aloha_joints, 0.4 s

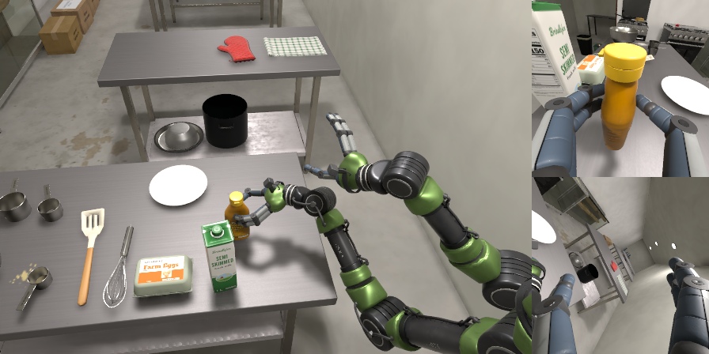R joints -59 64 69 -12 -80 41, 600 441 368, 91 43 0, 17 -36 92, 126, tips 0 -75 146, 12 74 147, -12 74 147. L joints 24 29 94 -37 -55 133, 608 654 134, -10 95 -31, 99 10 0, 38, tips 0 27 144, 12 -26 146, -12 -29 147. Torso joints 420. Camera -81 669 943, 71 -10 -70, -12 -99 1
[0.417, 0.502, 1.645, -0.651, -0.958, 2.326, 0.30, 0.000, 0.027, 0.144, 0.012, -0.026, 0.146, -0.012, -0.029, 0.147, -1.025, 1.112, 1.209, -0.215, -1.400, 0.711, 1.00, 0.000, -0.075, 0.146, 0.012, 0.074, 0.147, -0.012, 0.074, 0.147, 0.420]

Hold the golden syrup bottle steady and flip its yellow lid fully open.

[0.217, 0.405, 1.800, -0.819, -1.114, 2.425, 0.18, 0.000, -0.001, 0.133, 0.012, -0.002, 0.138, -0.012, -0.004, 0.139, -1.048, 1.078, 1.244, -0.232, -1.404, 0.727, 1.00, 0.000, -0.075, 0.146, 0.012, 0.074, 0.147, -0.012, 0.074, 0.147, 0.420]
